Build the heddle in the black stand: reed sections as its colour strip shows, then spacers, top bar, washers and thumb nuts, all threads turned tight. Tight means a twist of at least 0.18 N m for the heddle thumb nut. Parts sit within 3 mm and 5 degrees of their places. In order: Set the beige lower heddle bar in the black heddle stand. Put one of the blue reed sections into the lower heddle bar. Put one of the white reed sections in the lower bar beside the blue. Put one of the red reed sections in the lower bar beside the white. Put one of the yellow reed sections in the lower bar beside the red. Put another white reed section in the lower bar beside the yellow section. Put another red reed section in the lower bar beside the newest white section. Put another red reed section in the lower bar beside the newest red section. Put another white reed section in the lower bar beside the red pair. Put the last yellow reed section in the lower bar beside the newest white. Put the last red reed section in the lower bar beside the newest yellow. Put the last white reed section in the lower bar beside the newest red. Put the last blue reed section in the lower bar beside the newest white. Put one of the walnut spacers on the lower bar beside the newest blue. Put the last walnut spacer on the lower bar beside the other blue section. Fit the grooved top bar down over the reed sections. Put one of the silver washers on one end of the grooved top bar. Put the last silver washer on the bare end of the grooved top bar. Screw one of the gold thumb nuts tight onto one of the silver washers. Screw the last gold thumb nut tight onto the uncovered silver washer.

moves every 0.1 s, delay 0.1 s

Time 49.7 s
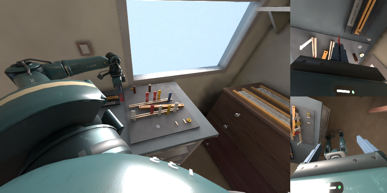C542 R590524264500600500568500427110e594483190 L454604372500600500477500597003e400545317 E547542

L447498504
L448497504500501500500
L447498504500502500500
L448498505500502500500e493504485
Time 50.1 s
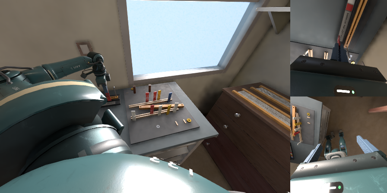C542 R590524264500600500568500427110e594483190 L432603374500600500478500598003e395546307 E547542

L448498505e494504486
L447498505e496501491
L448498504e497500492
L448498504e499501498
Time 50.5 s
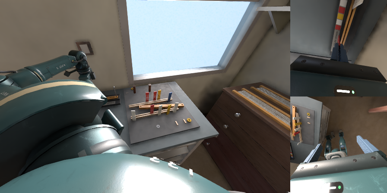C542 R590523264500600500568500427110e594483190 L409602376501600500479500598003e393547302 E547542

L454502504
L462507503
L477511502
L490511501500501501500
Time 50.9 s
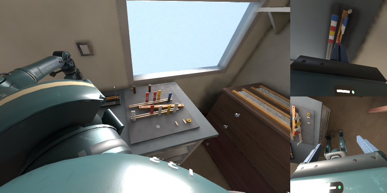C542 R590524264500600500568500427110e594483189 L390604378501600500479500598003e393547303 E547542

L497507501
hold
hold
hold
